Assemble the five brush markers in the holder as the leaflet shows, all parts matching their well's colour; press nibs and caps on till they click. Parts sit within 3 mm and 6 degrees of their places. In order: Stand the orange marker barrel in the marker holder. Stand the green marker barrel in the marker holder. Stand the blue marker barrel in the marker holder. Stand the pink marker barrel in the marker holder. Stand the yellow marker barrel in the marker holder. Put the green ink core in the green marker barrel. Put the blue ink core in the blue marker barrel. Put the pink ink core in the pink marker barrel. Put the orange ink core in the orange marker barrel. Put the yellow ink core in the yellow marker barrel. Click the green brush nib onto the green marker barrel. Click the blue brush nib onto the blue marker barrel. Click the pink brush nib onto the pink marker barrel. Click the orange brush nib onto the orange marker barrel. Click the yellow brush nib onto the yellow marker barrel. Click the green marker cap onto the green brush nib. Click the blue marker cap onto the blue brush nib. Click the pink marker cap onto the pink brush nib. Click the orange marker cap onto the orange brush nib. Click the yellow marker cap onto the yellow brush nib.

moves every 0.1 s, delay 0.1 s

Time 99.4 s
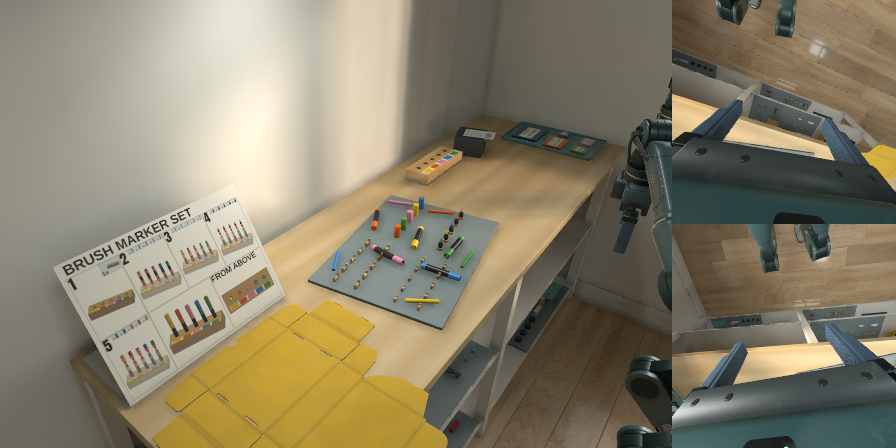C532 R692628517500600499447499415110e735608569 L647637462500600500447500415110e636615395

hold
R500498500 L500498500
R500492500e500492500 L500492500e500492500
R500483500e500483500 L500483500e500483500
R500477500e500477500 L500477500e500477500
R500473500e500475499 L500473500e500475501
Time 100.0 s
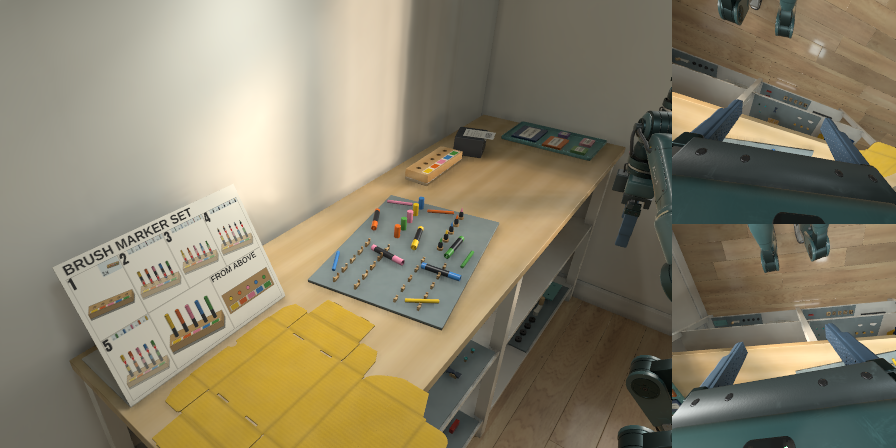C532 R692623517500600499447499415110e735604569 L647632462500600500447500415110e636612395

R500474500e500476499 L500474500e500476501
R500476500e500478499 L500477500e500478501
R500480500e500480500 L500480500e500480500
R500481500e500480500 L500481500e500480500
R500481500e500480500 L500480500e500480500
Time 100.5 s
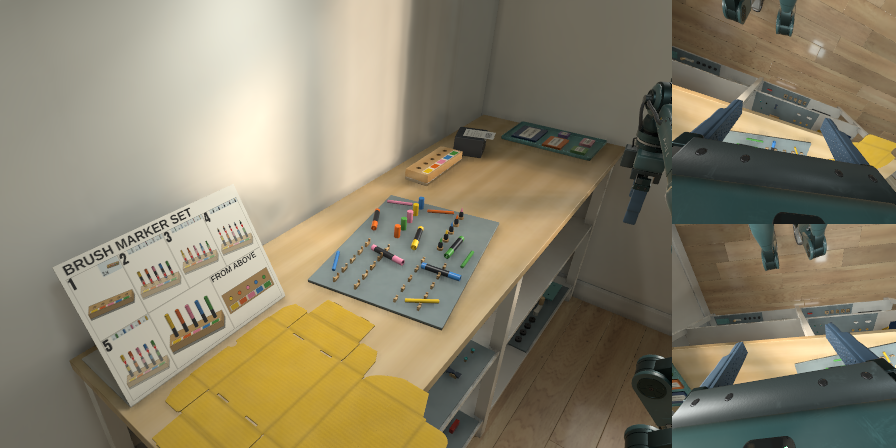C532 R692610517500600499447499415110e735592569 L647619462500600500447500415110e636600395

R500481500e500480500 L500481500e500480499
R500486500e500483502 L500486500e499483498
R500494500 L500494500e499491498
hold
hold
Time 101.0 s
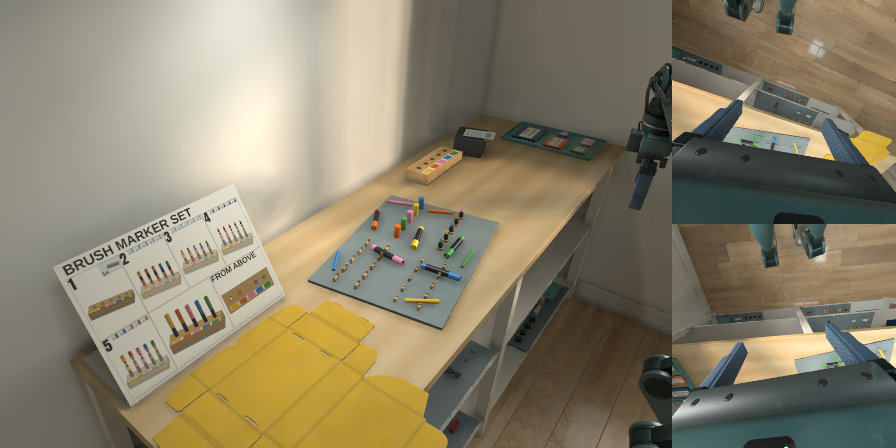C532 R692603517500600499447499415110e735583570 L647612462500600500447500415110e636591395

hold
hold
hold
B503500494
B509501483
B516502471
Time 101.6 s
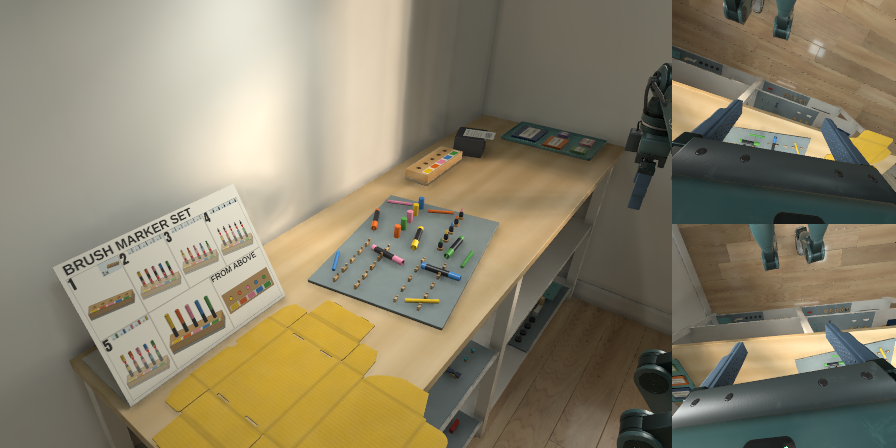C532 R693603518500600500446499416110e735583570 L646612463500600500446500416110e635591396

B523503459
B528503449
B533503440
B537503433
B540503426
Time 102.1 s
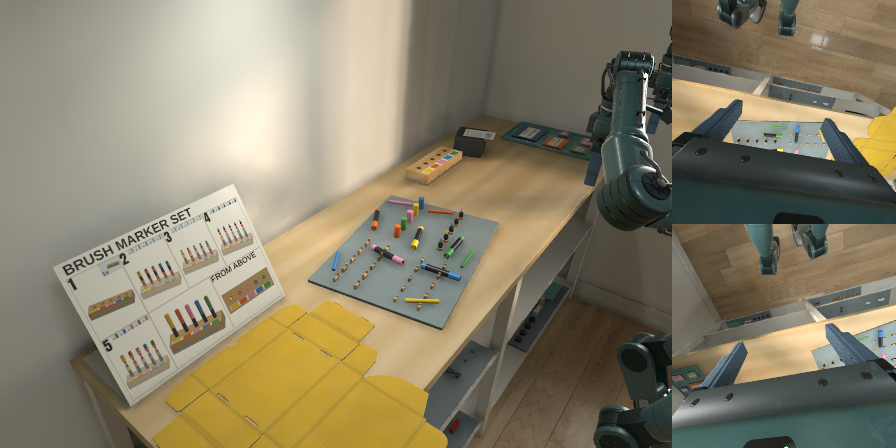C532 R693603534500600500432499426110e743583576 L638612488500600500432500427110e617591420

B542503422
B542503421
B543503421
B542503423
B540503427
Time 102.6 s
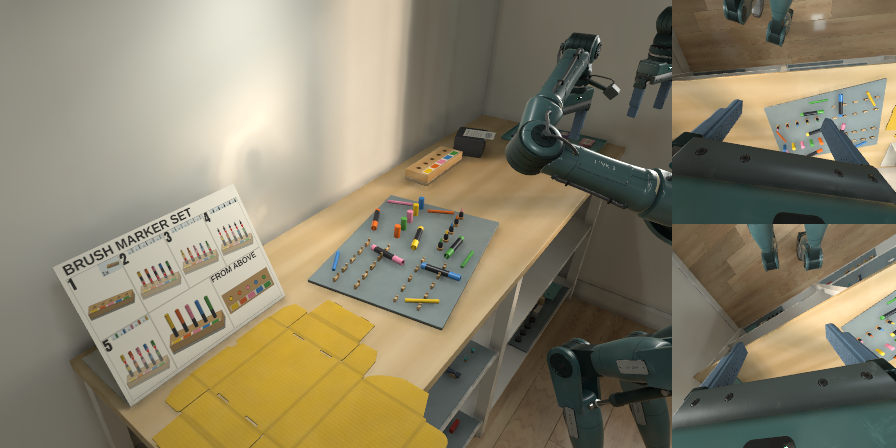C532 R700603559499600500414499449110e760583585 L634612530500600500414500449110e595591471

B536503433
B532502441
B527502449
B521502460
B515502471
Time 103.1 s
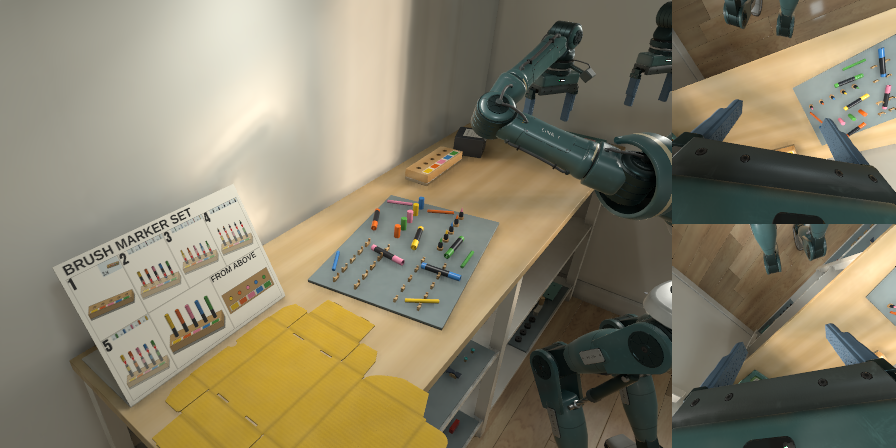C532 R710603577499600500405499469110e775583589 L639612563500600499405500470110e588591516

B509501483
hold
hold
hold
hold
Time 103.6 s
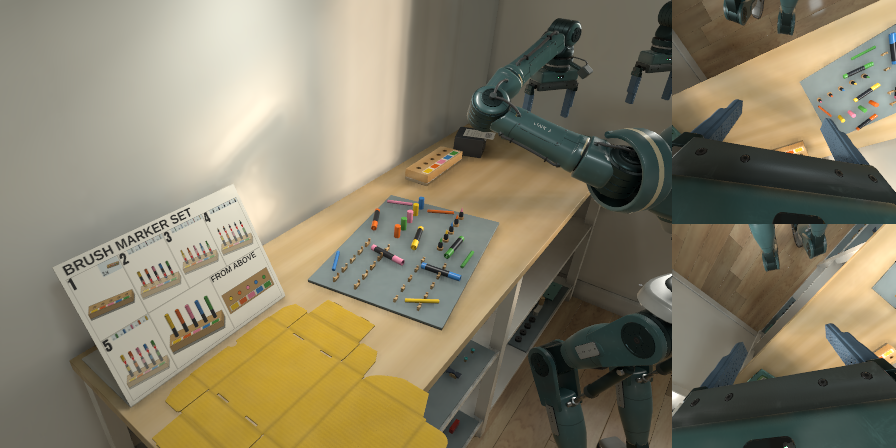C532 R712603579499600500404499473110e779583589 L641612569500600500404500474110e588591527

hold
hold
hold
L493501500501501500460e496498492
L483504500502502501460e492496483
L470509500503503501460e486497471
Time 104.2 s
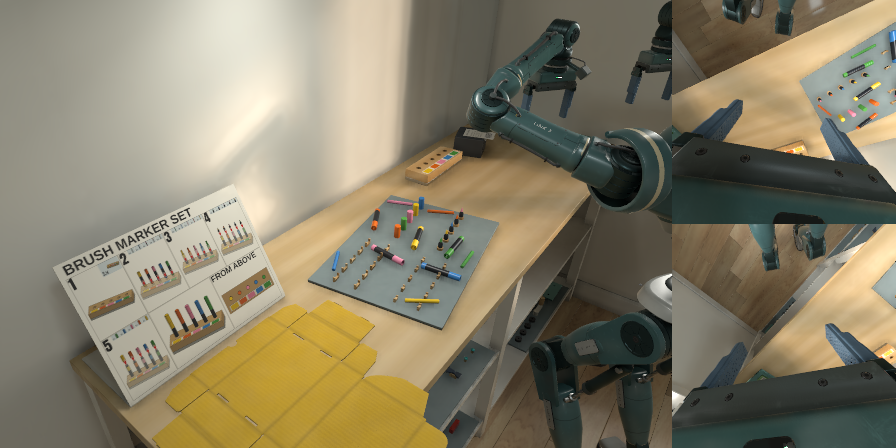C532 R712603579499600500404499473110e779583589 L639613569500600501403500475105e587591526

L461514500504504501460e483501463
L455520500505505501460e482510461
L453523500505505501460e483519464
L452525500505505501460e485523465
L452526500505505501465
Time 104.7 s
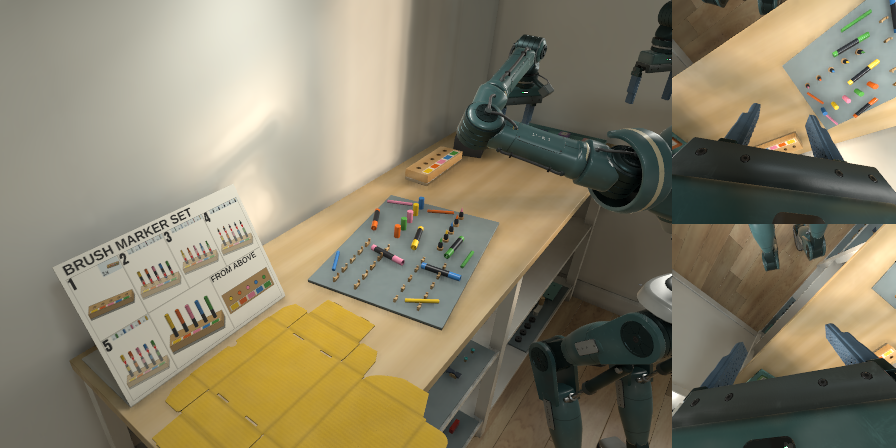C532 R712603579499600500404499473110e779583589 L617622570499600509402501482060e579594509

L453527500506505501500
L453527500506505501500
L453527500505505502500
L454527500505505501500
L454528500505505501500
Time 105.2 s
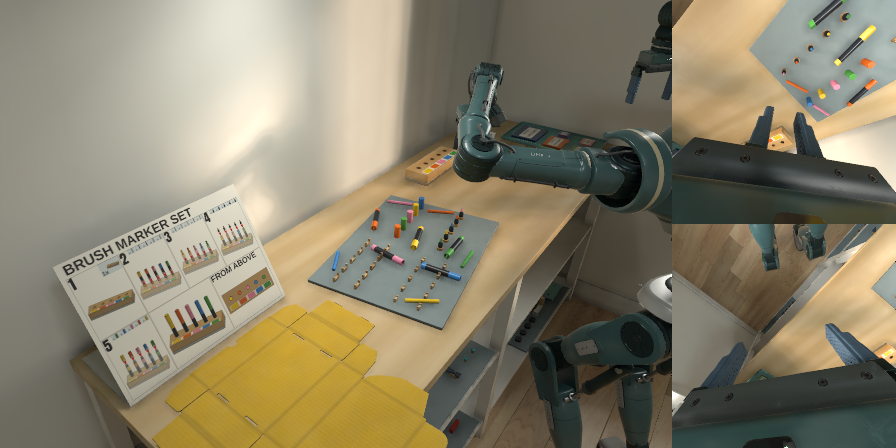C532 R712603579499600500404499473110e779583589 L592636570499598519400500492030e574605492

L454529500505506501500
L454529500505506501500
L454529500506505500500
L455528500506504500500
L456529500505505500500
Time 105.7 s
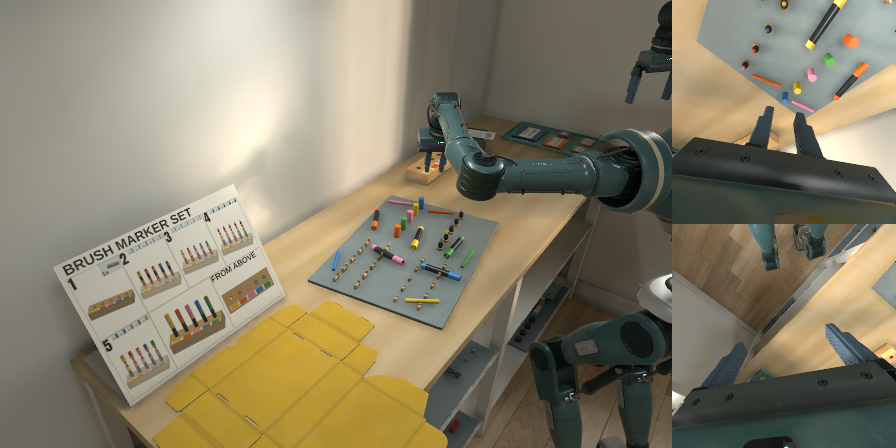C532 R712603579499600500404499473110e779583589 L568652570501596528400501502030e574611481

L457530500505505500500
L456531501506505500500
L457531501505505500500
L459531501505505500500
L462532501505504500500
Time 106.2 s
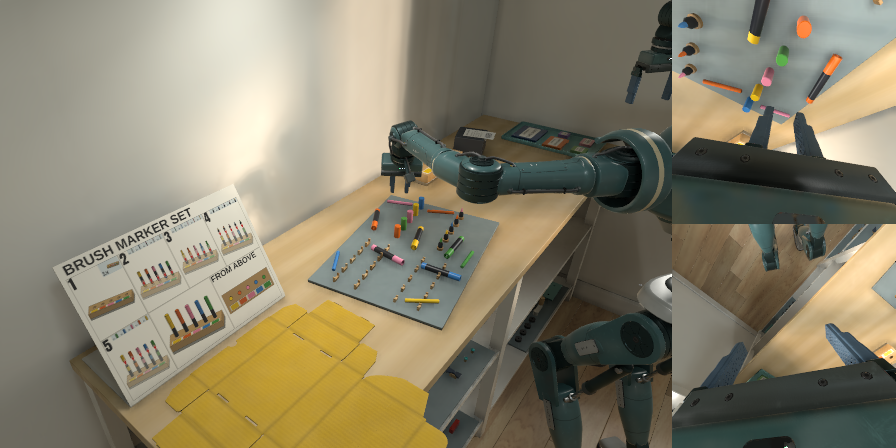C532 R712603579499600500404499473110e779583589 L546666570504593536401501510030e574613481

L467532501504503500500
L476525501503503500500
L486517502502502500500e499502515
L493508501
L498502501501500500500
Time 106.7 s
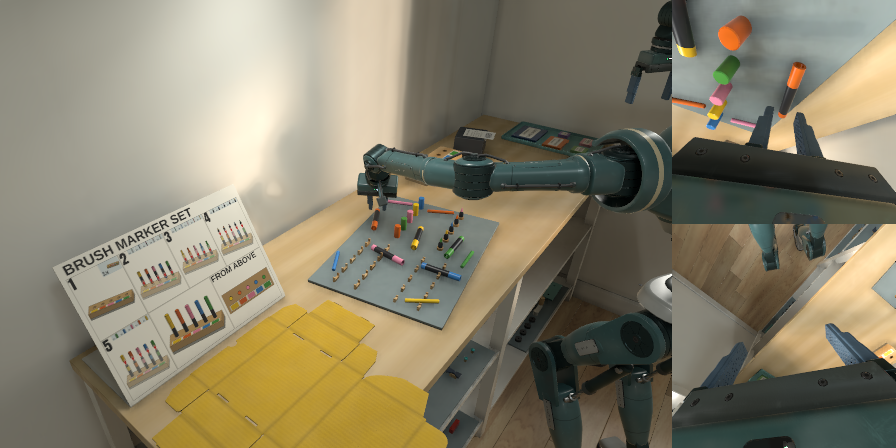C532 R712603579499600500404499473110e779583589 L531681570507591541401500516030e574616490

hold
hold
hold
L500507500
L499514500501501500500
L499520500
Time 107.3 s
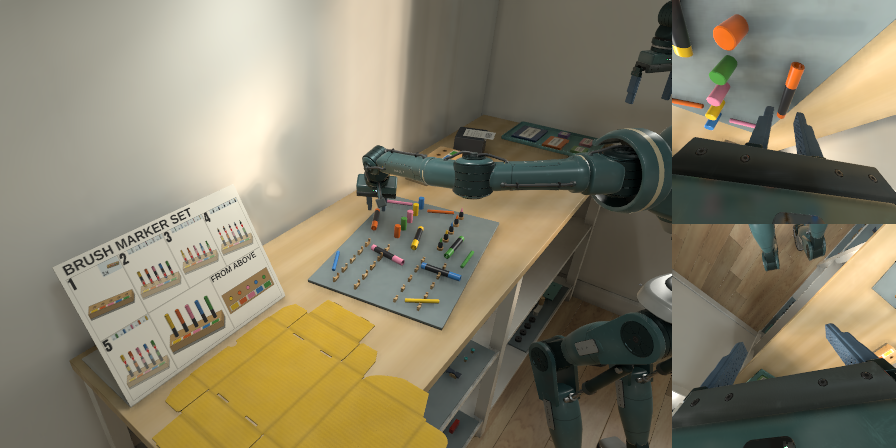C532 R712603579499600500404499473110e779583589 L531682570507591542401500516030e574616491

L499522500
L500517501
L499510500
L500504500
hold
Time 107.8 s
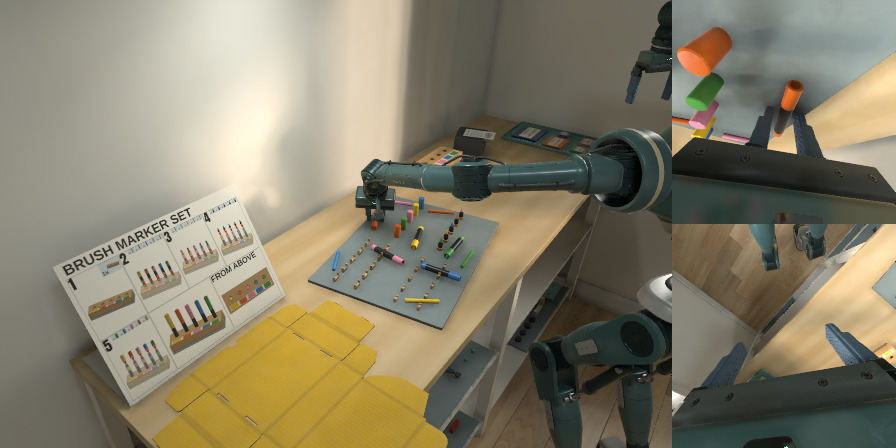C532 R712603579499600500404499473110e779583589 L530691570507590543401500517030e574619493

hold
L500500500500500499471
hold
L500500500
hold
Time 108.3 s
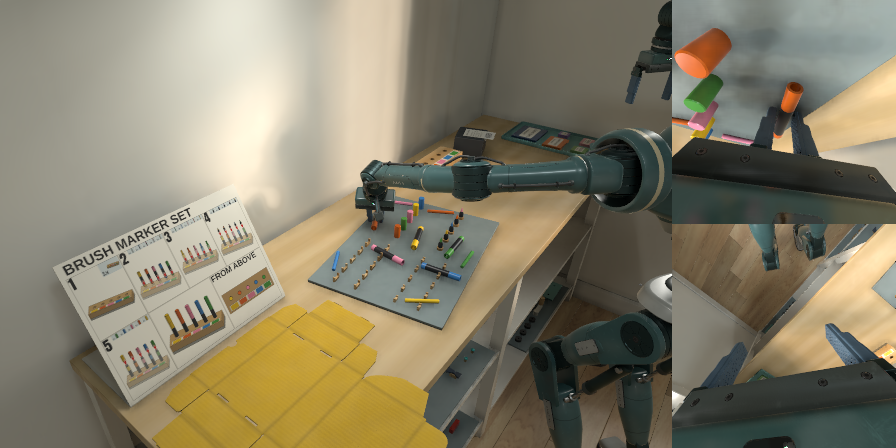C532 R712603579499600500404499473110e779583589 L530692570508590543401501517018e574620494

hold
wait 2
L500497500
L500493500
L500485500
L499480500
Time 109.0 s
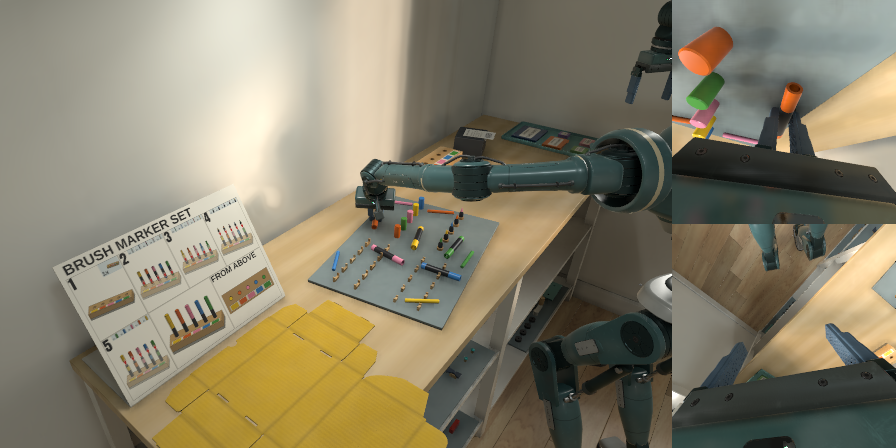C532 R712603579499600500404499473110e779583589 L530690570508590543401501517016e574619493

L500479499
L500482499
L500489500
hold
hold
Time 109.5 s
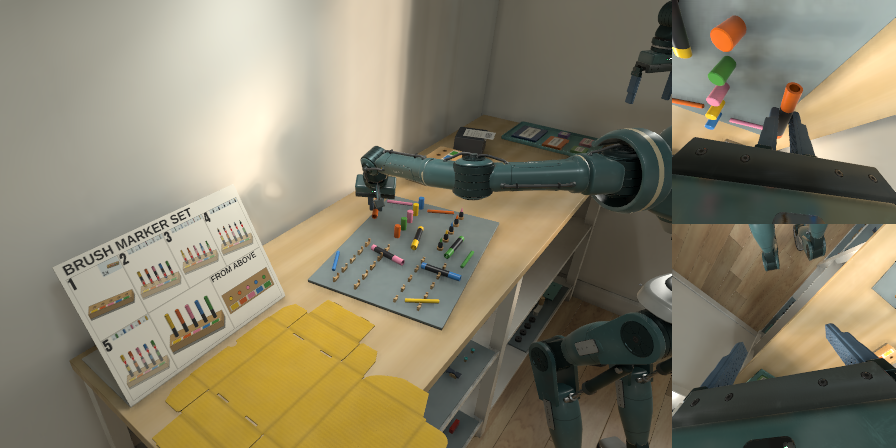C532 R712603579499600500404499473110e779583589 L530681570508590543401501517016e574617491

hold
L501497501498503501500
L502493502496505501500
L503489504494509502500
L504487506492513502500
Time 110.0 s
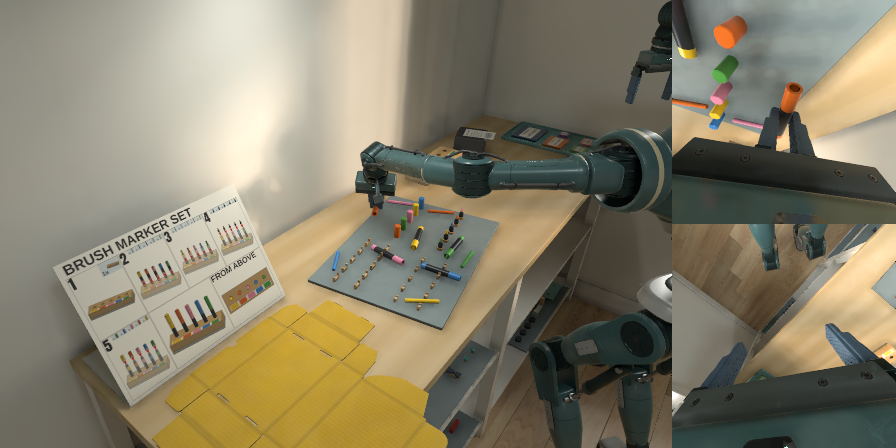C532 R712603579499600500404499473110e779583589 L531679571509592539402500522016e574616492

L505487507490515503500
L505488507490515504500
L505489507490516505500
L505489507490516505500
L504489508490516505500
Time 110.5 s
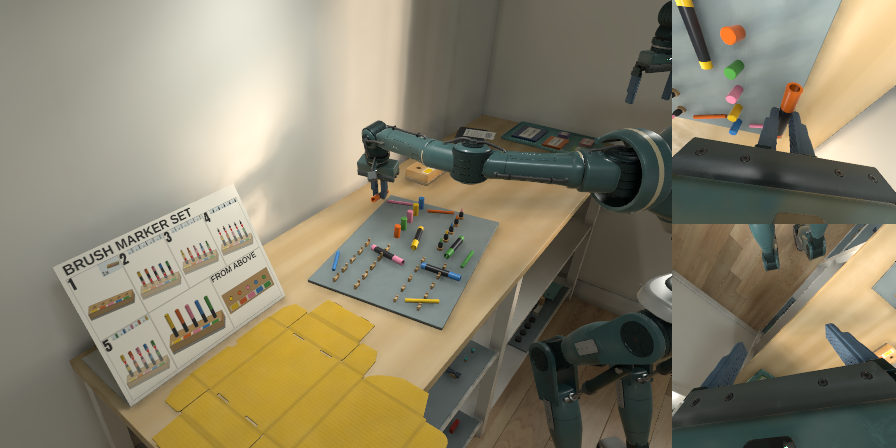C532 R712603579499600500404499473110e779583589 L533673574511598519413500549016e576614505

Re500500500 L504490508491516506500e507490524
L504491508491516507500
L503490507492515507500
L502490508492515508500
L502491508493516508500
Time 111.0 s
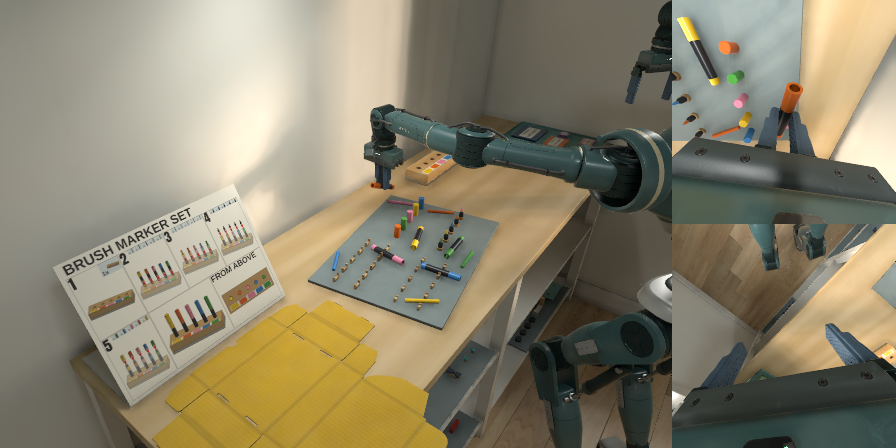C532 R712603579499600500404499473110e779583589 L535667578502600501430500571016e579610517

L503491509493516508500
L503491508494516509500
L502490509494516510500
L501490509495516510500
L502491510495516510500
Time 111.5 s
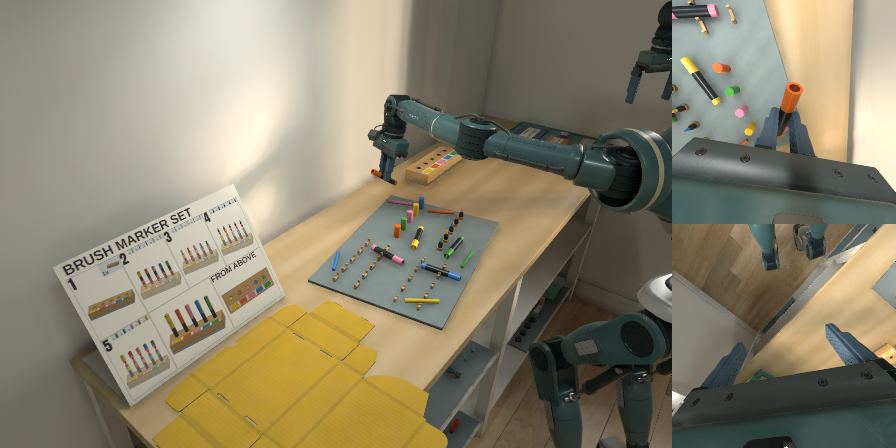C532 R712603579499600500404499473110e779583589 L536663582486599492451500587016e581607521

L502491510496516510500
L502491511497516510500
L501491511497515510500
L502491511498515510500e499493497
L502491511499516511500e498491493
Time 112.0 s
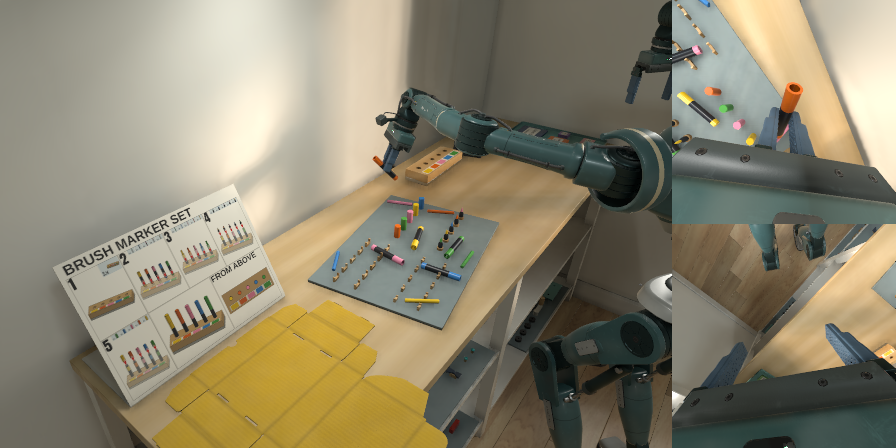C532 R712603579499600500404499473110e779583589 L537657588463593493481500598016e582604521

L502491511499516511500
L502491511499516511500
L502491513500516511500
L503491513501516510500
L503491513502516510500
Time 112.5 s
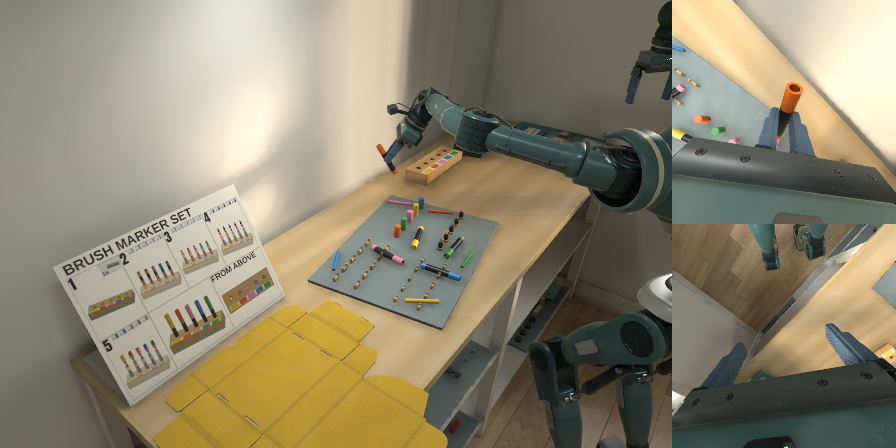C532 R712603579499600500404499473110e779583589 L538652595445583506511500599016e580601518

L503491513503516511500
L503492513503516511500
L503492513504516510500
L504492513504516510500
L504492513505516510500
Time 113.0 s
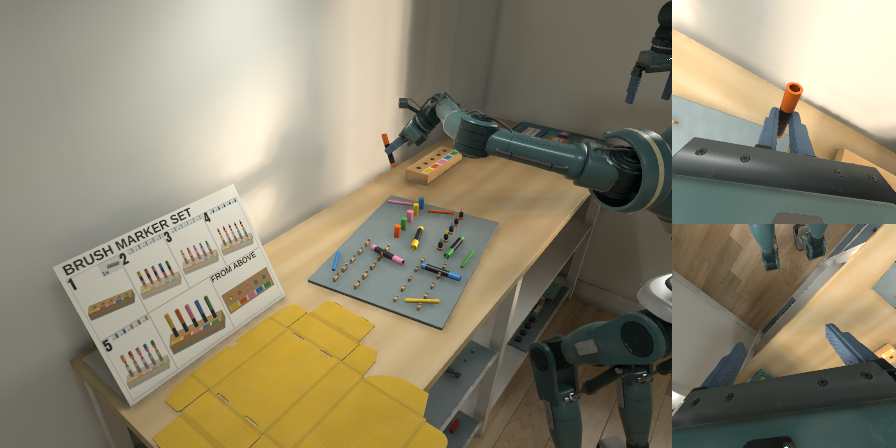C532 R712603579499600500404499473110e779583589 L540648602435571528540500592016e578601512

L504492514505516510500
L505493514506516509500
L505494514507516509500
L505495513507516508500
L506497513507516508500
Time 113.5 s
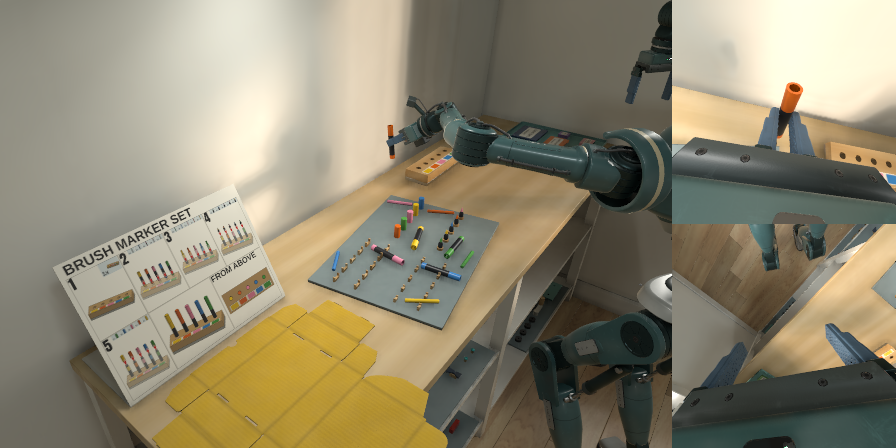C532 R712603579499600500404499473110e779583589 L543644609436555554564500576016e576604505

L506499512507514507500
L505502509505511505500
L502503506504507503500
L501502503
hold
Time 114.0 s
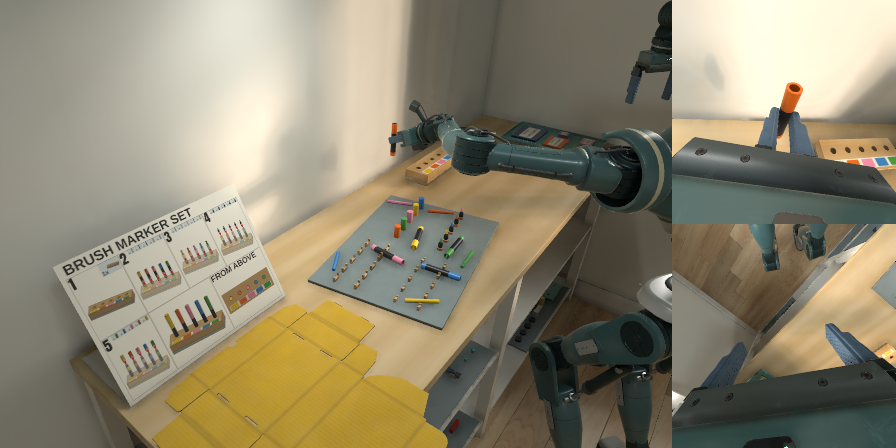C532 R712603579499600500404499473110e779583589 L545645614444543571578500562016e575607501

hold
B501499500
B503495500
B507489500
B512483500
B516478501
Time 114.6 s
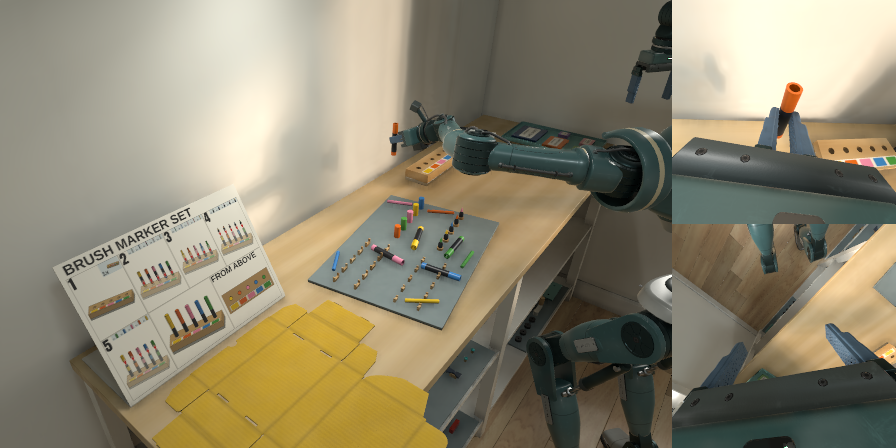C532 R714603581500600500404500473110e781583590 L547645615444543571578500562016e577607502

B519473501
B521470500
B523467500
B525464500
B526463501
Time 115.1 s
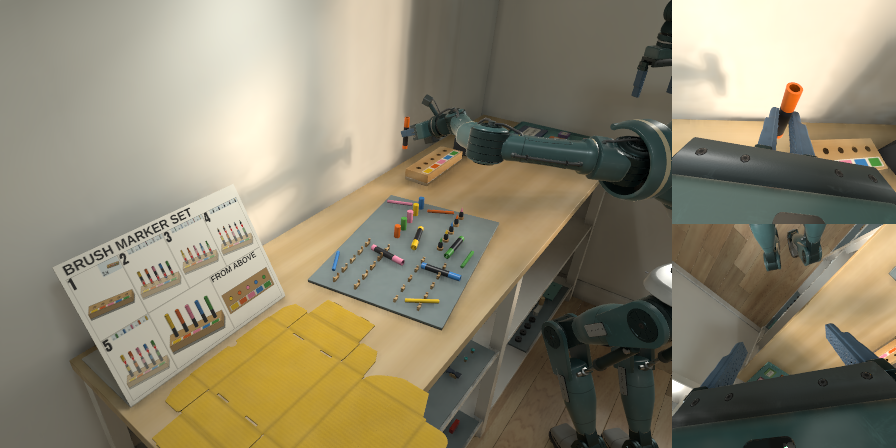C532 R725603595499600500404499473110e792583604 L558645629444543571578500562016e588607516

B526463501
B525464501
B523466500
B522469500
L500500499500501500500 B520472500
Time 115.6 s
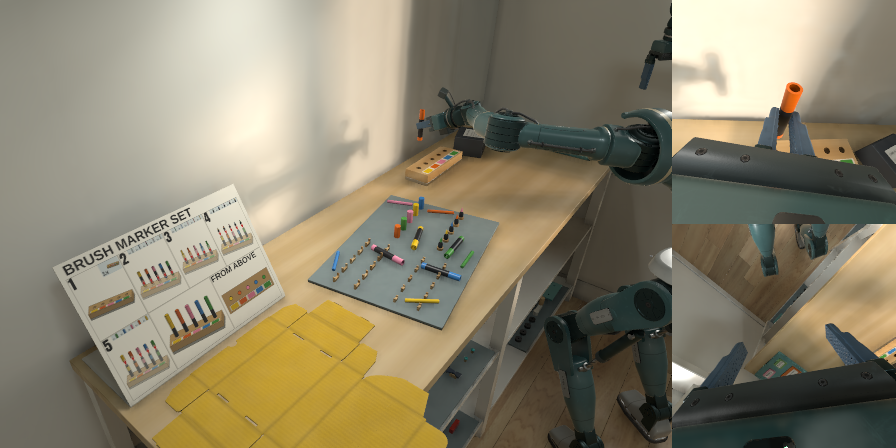C532 R740603613499600500404499473110e807583622 L573645647443543570578500563016e603607534

B517476500
L500500500 B513481500
B509486501
B505492501
hold
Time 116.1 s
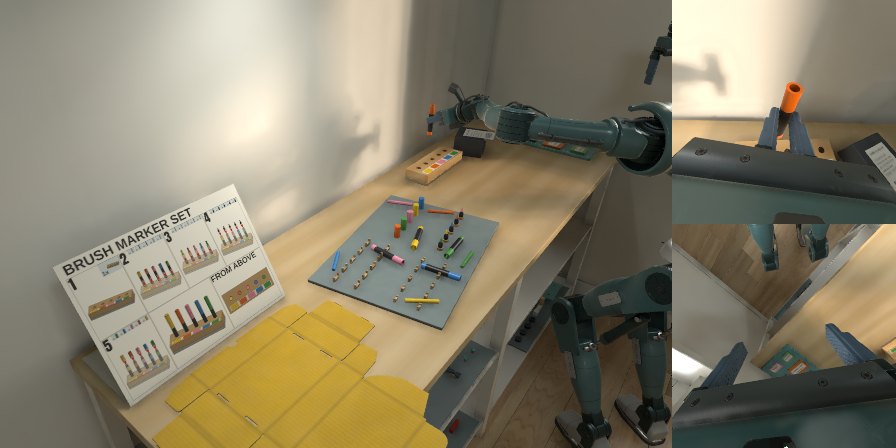C532 R749603624499600500404499473110e816583634 L582645658444543571578500562016e612607544

hold
R496500501499502500500 L499507499
R493501504497506499500e496494498 L498515499
R487504507494510499500e493490497 L497528499
R481506509492513499500e490489497 L496537499
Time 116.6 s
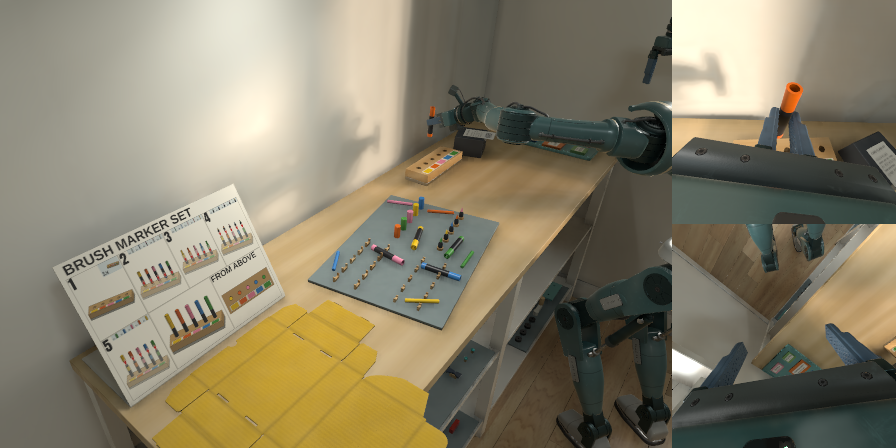C532 R748603625500600498403499476110e815582634 L582647658444543571578500562016e613608545

R477510511490515499500e488489497 L496540499
R476512512490517499500e487489497 L498538499
R476513511490517500500e486497501 L499527499
R476513511491517501500e485505504 L500516500
R476515512491517501500e485510506 L500507500
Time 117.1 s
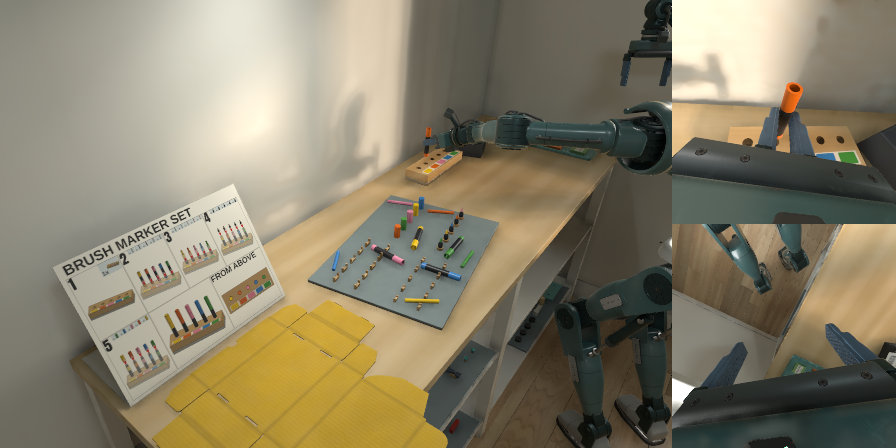C532 R736608631499598481400499504110e809578633 L580666657444543571578500562016e613614548

R475515512490517502500 L500502500
R475515512490517503500
R475515512491517504500
R474515512491517504500
R473516512491517504500
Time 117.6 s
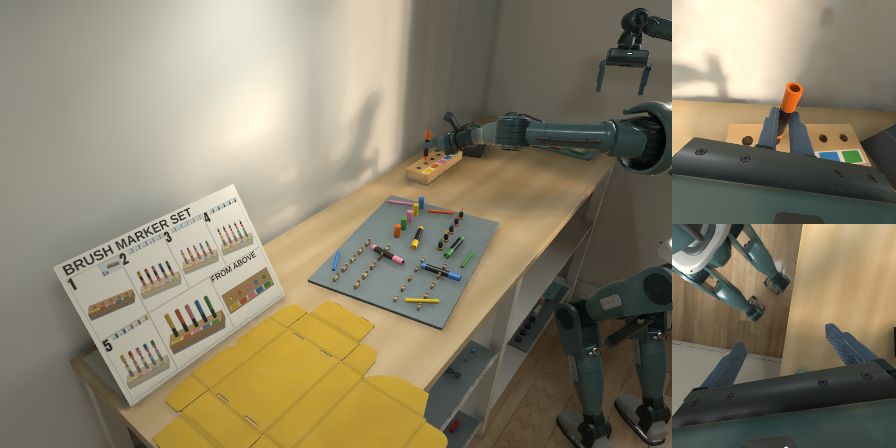C532 R723616637486593465406499535110e801584636 L580668657444543571578500562016e613614549

R473516513491517505500
R474516513492517506500
R474515514492517506500
R473515514493517507500
R473516514493517508500
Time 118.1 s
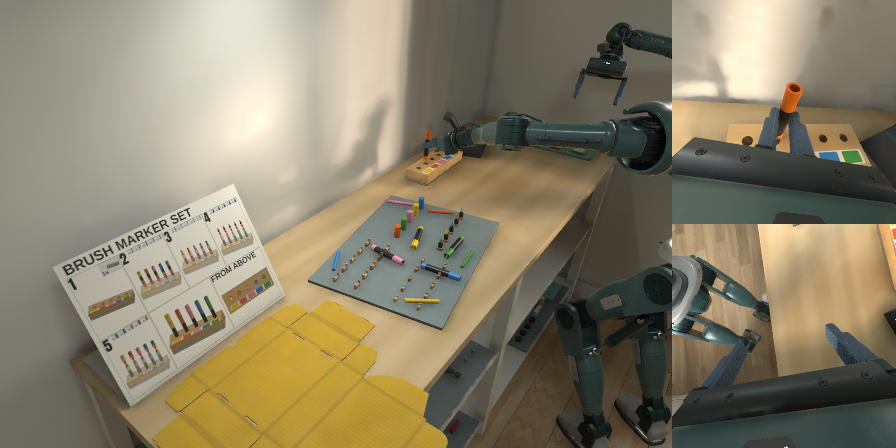C532 R709624644466584458422500562110e796593639 L580668657444543571578500562016e613614549

R473516514493517508500
R473516515494517508500
R473516515495517508500
R474516516495517509500
R474516516495517509500
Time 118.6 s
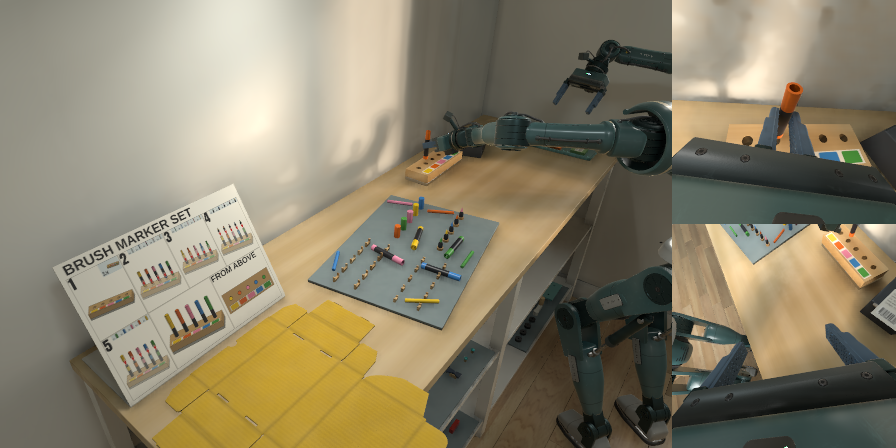C532 R694633652443573462445500584110e794602641 L580668657444543571578500562016e613614549

R473516516496517510500
R473516516497517510500
R474516516497517510500
R474516517498517510500
R474517517499517510500
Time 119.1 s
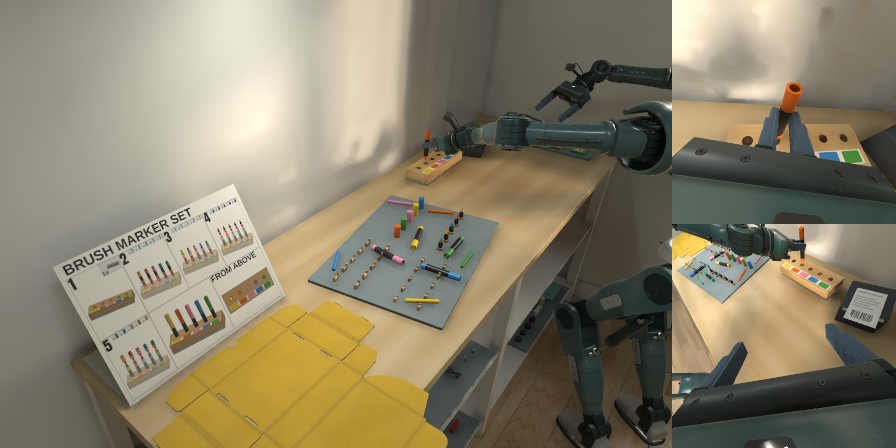C532 R680641661422558478473500596110e792611642 L580668657444543571578500562016e613614549

R475518517499517510500
R475517517500517511500
R475517518500517511500
R475519518501517510500
R475519518502517510500
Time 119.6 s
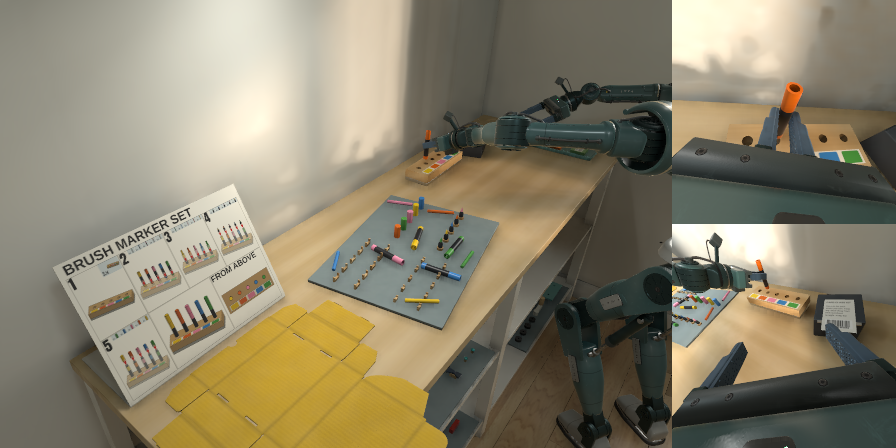C532 R667650670409542504504500600110e787620641 L580668657444543571578500562016e613614549

R476520517502517510500
R477520518503517510500
R478521518504517510500e462504486
R480521517504515509500e464513482
R485519513503512506500e470520483
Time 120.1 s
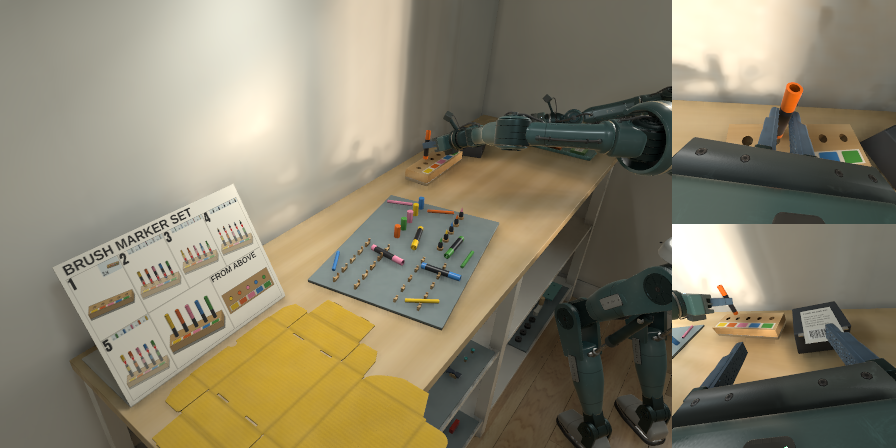C532 R654661680409524533534500594110e771623636 L580668657444543571578500562016e613614549

R490514508502508504500e480517486
R495507504
hold
R500500501
hold
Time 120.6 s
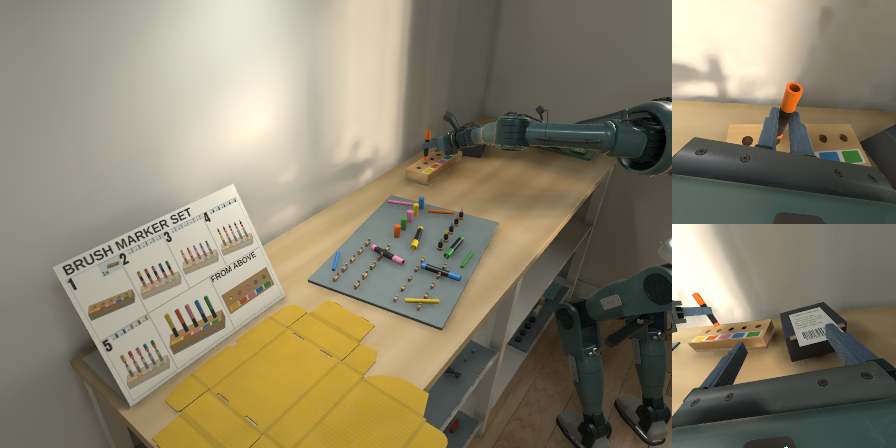C532 R650667683412517545546500589110e762630630 L580668657444543571578500562016e613614549

hold
L501506498
L502512497
L501511498
L500507499
L500506500
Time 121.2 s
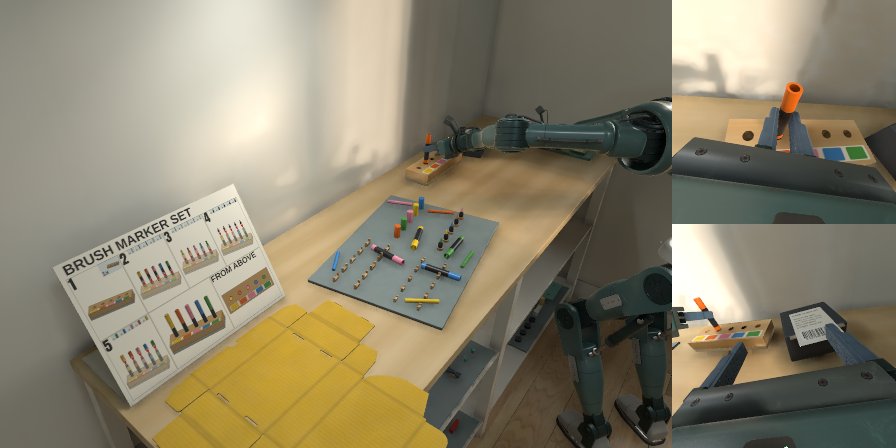C532 R650667683412518545546500589110e762630630 L581671656444543571578500562016e613616549

L500506500
L500504500
hold
hold
L500510500
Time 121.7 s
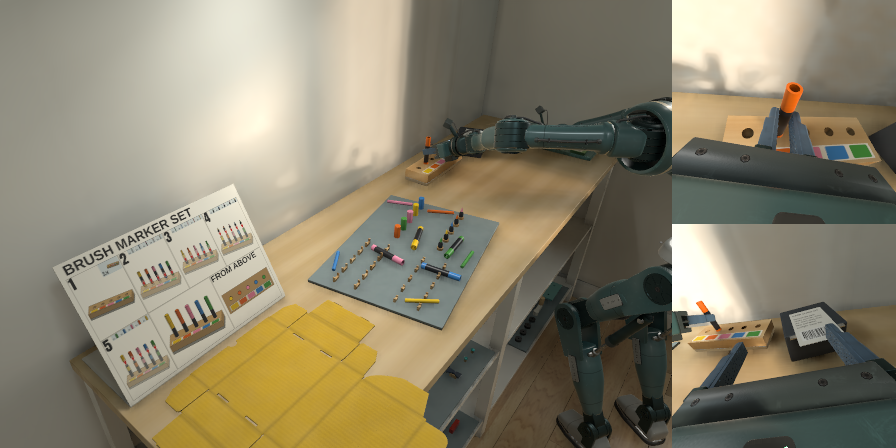C532 R650667683412518545546500589110e762630630 L581673656444543571578500562016e613617550

L500519500500499499500
L500517500
L500508500500500500514
hold
hold
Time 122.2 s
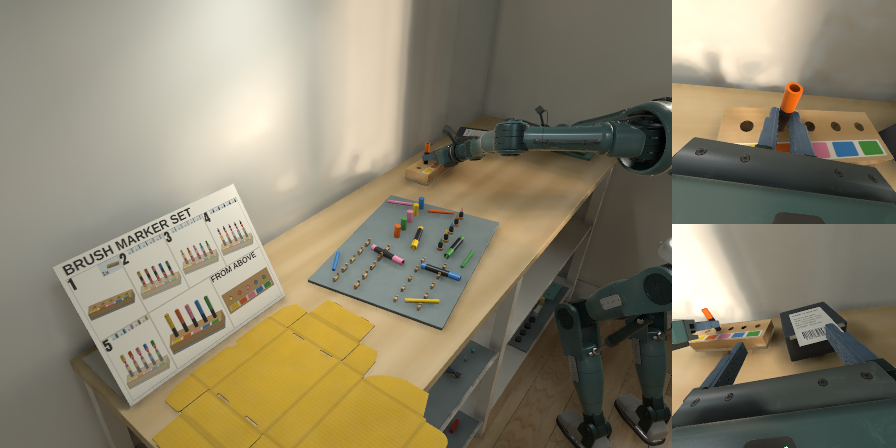C532 R650667683412518545546500589110e762630630 L581679656444544570578499563018e614619551

hold
hold
hold
L503498496
L506495491
L509489483499498499500
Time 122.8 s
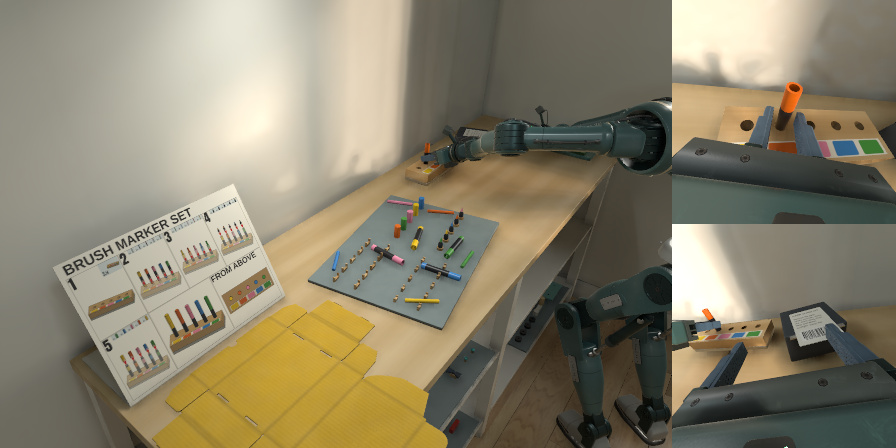C532 R650667683412518545546500589110e762630630 L581679656444544570578500563030e614619551

L511486476497495497500
L508486468495492495500
L504489464494489493500
L501492462493486492500
L499495462492484491500
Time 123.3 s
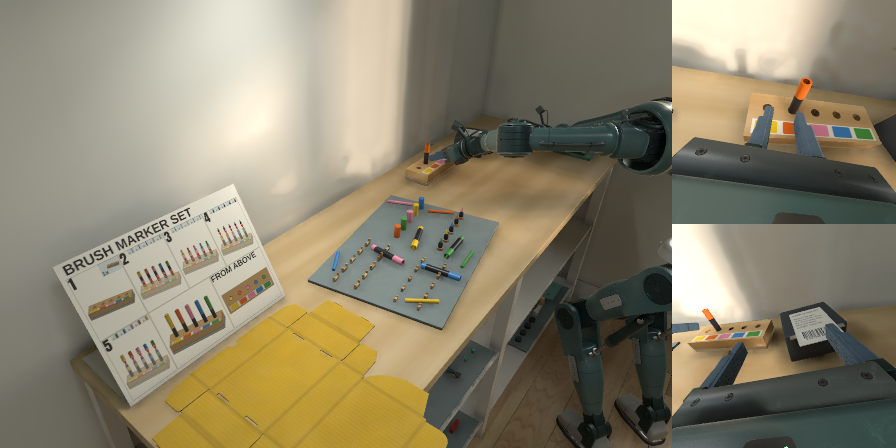C532 R650667683412517545545500589110e762630630 L585673642440551561571499571030e612615539

L498497462492484490500
L498499463492485490500
L499499464493485489500
L499499464494484489500
L499500463495484489500
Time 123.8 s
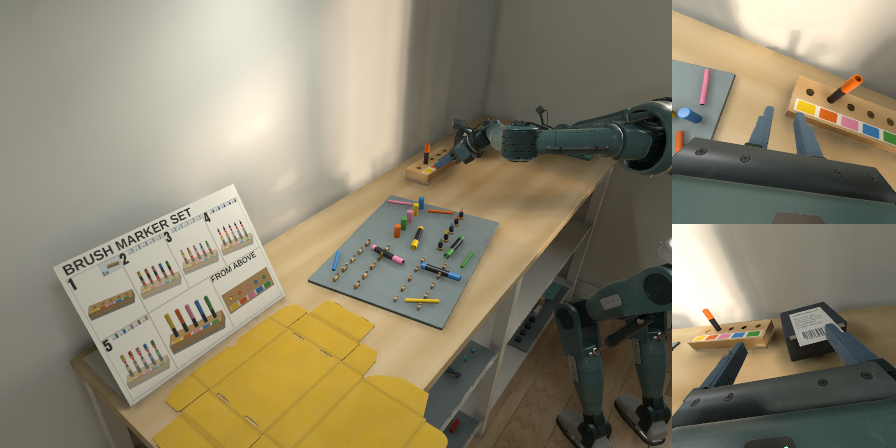C532 R650667683412517545546500589110e762630630 L585671622437569536549499587030e612613530

L498500464495484488500
L499500464496484488500
L499500465496484488500
L500501465497485488500
L500500466498485488500
